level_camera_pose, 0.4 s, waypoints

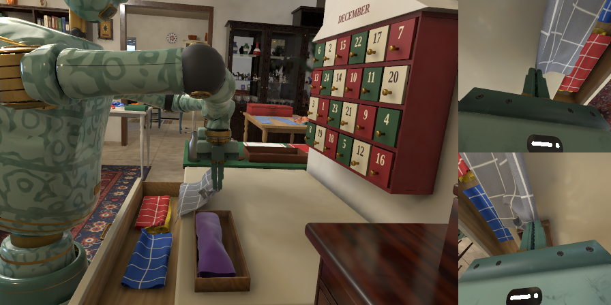R -16 282 864, 4 100 -3, 100 -4 7, 3. L -35 282 1110, 4 100 2, -99 4 -9, 3. Base. Camera 1118, 1 21 98, 100 -6 0
R496570466504600497600496507003 L491570527504600502401504491003 B500500500

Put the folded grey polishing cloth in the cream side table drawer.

R481542465510599487599492513005 L474542527505599514401507491000
